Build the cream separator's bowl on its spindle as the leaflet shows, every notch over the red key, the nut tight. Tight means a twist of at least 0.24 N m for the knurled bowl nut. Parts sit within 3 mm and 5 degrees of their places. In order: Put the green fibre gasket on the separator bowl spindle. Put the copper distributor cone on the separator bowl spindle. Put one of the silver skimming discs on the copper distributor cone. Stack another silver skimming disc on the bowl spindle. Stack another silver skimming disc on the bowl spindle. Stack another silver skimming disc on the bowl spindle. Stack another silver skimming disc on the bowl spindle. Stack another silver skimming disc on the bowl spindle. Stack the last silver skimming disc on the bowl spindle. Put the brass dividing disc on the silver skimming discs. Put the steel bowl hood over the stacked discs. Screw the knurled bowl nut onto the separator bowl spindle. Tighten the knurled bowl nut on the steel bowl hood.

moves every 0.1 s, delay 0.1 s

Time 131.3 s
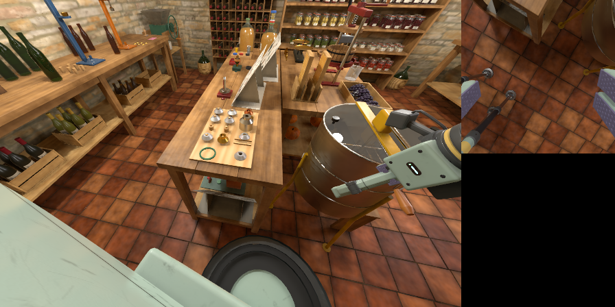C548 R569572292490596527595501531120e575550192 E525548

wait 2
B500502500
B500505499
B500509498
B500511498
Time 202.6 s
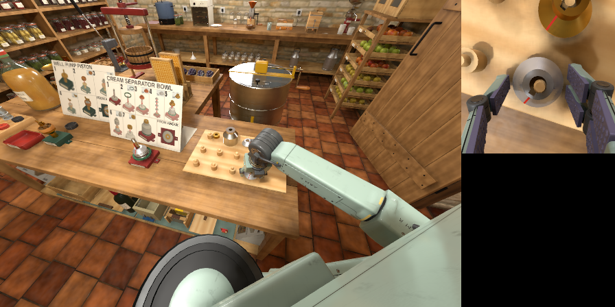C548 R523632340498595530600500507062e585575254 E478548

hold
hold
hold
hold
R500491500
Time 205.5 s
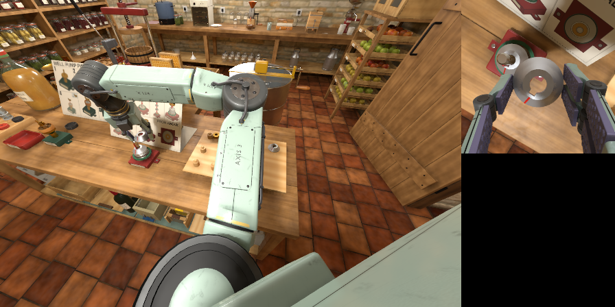C548 R413601364491595529595499530056e507548331 E478548

R478506505
R490503503501499500500
R497501502
hold
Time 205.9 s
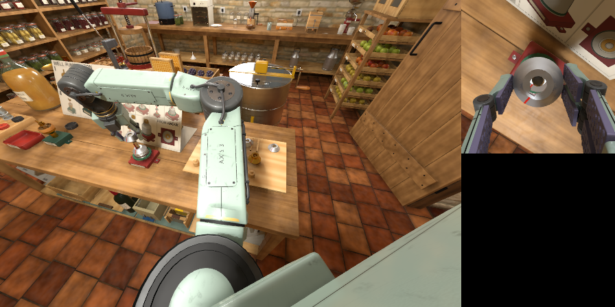C548 R402604366491595529595500532056e497550332 E478548

hold
hold
hold
R500507500
R500514500499500500500
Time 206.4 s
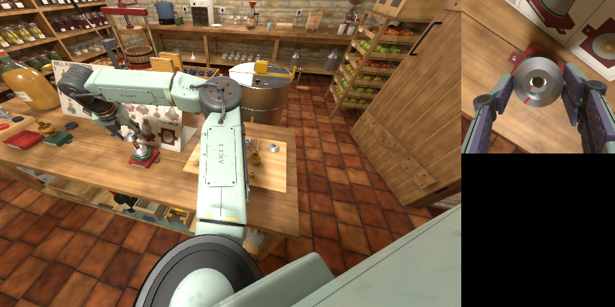C548 R402604367491595529595499532056e497551333 E478548

R500517499
R500517499
R500516500
R500516501
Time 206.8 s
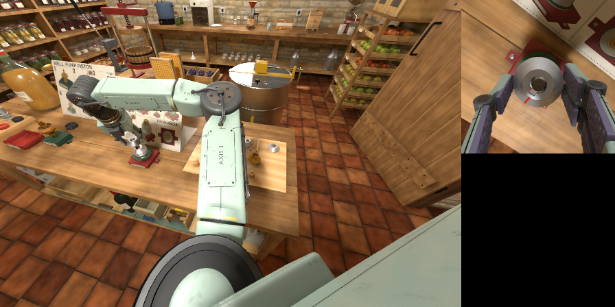C548 R402611366491595528595500532056e497553333 E478548

R501519500
R500520500
R500517500
R500512499
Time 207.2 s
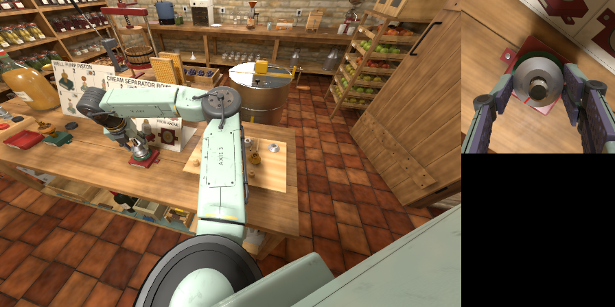C548 R402619366491595528595500532056e497557334 E478548

R500506500
hold
hold
hold
R500501500500500500510
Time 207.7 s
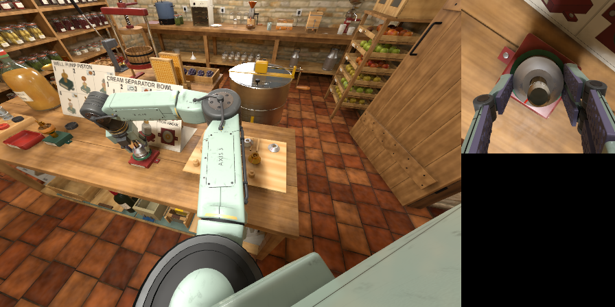C548 R402621366491595528595500532056e497558335 E478548

hold
hold
hold
hold
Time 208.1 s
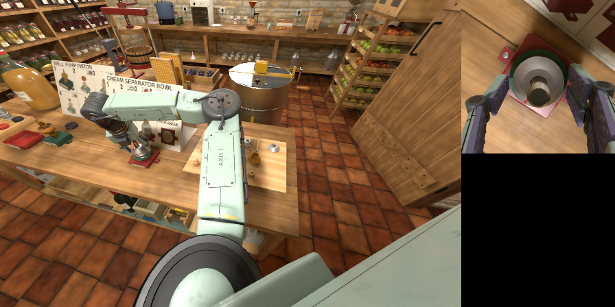C548 R402621366491595528595500532066e497558335 E478548

hold
R500491500
R500480500
R501466500
R506460501500499500500
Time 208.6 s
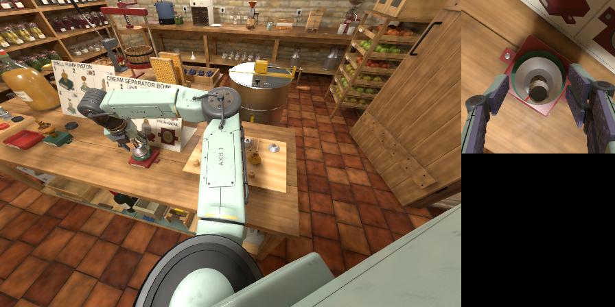C548 R402617366490595528595500532066e497556334 E478548

R519464507501495499500e518487495
R535474513502491498500e531492495
R545488517502489497500e540499495
R550498519502488496500
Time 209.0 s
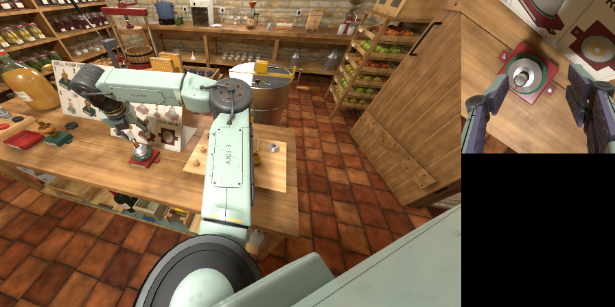C548 R410603369490595529592498539066e504551332 E478548

R551503519502488496500
R552504518502487496500
R551504517502487497500
R553504516501487496500
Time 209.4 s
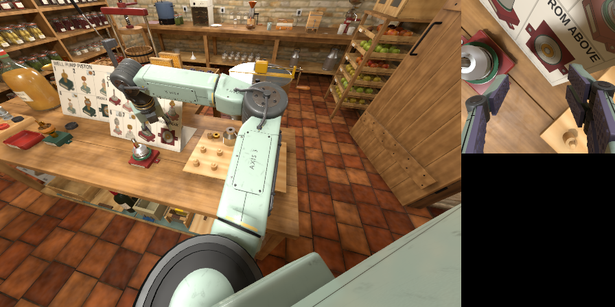C548 R431603376489595531584492554066e523552328 E478548

R552504514500487495500
R553504512499487494500
R553504509499487494500
R554504508498486494500
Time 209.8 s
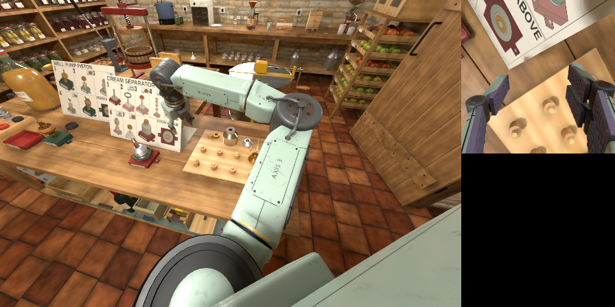C548 R453604382489595529571487570066e539555322 E478548

R554504507498486494500
R554504507498486493500
R553504506498486493500
R554505506497486493500
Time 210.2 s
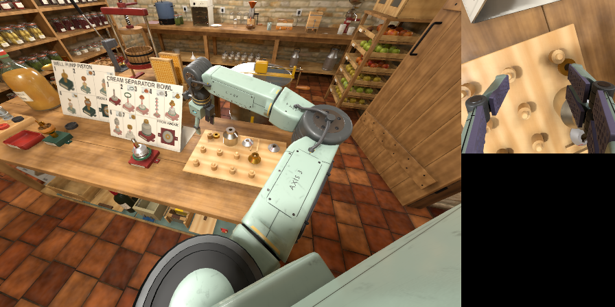C548 R476606385492597525553483583066e551558314 E478548

R554507506496486494500
R553510506496486494500
R551515505494486495500
R550520505493486496500
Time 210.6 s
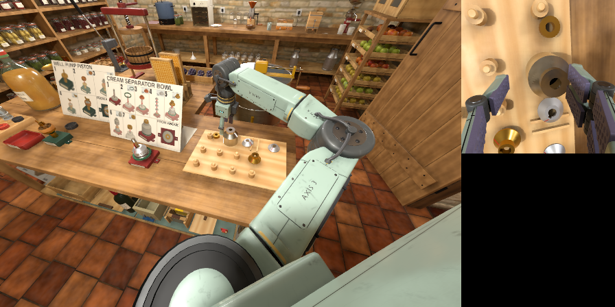C548 R502610388496598518531484594066e560561306 E478548

R545524504491488497500
R538525502491489498500
R527520501493492499500
R519515501495495499500
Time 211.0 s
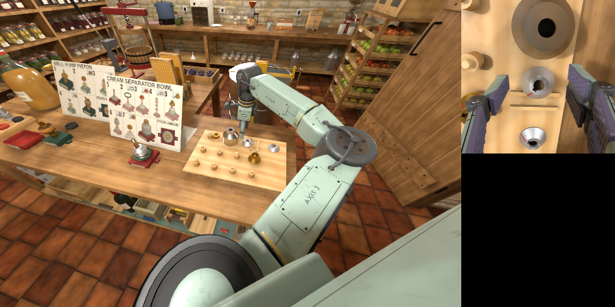C548 R520620389497600504514496599066e562567306 E478548

R509507501
hold
hold
R500499500500500500500
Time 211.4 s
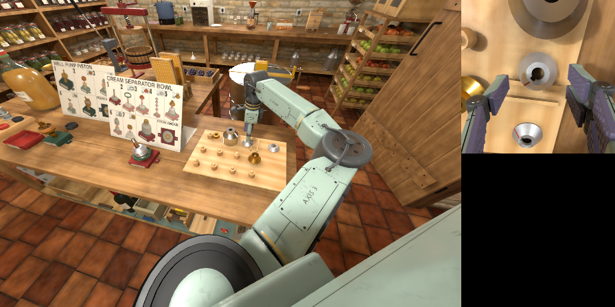C548 R523622389497600501511499599066e562568306 E478548

hold
R500501500
R500509500498499499500
R501518501496498498500
R501523501
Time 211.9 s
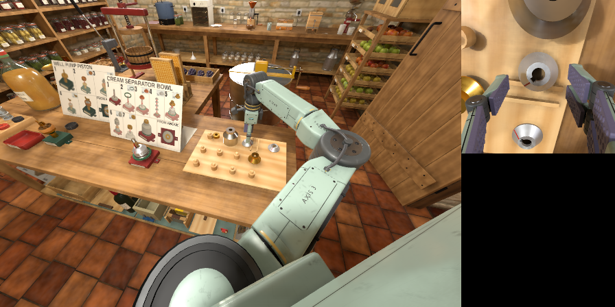C548 R523624389498600499510501600066e561568307 E478548

R502522500499499499500
R501516499
R501510500
R500505500
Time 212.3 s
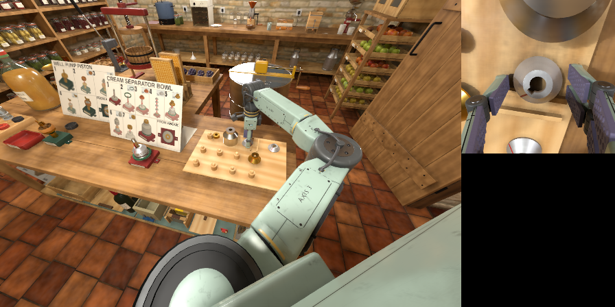C548 R524633390499600497508503600066e560572308 E478548

R500501500
R500499500500500500484
hold
R500500500
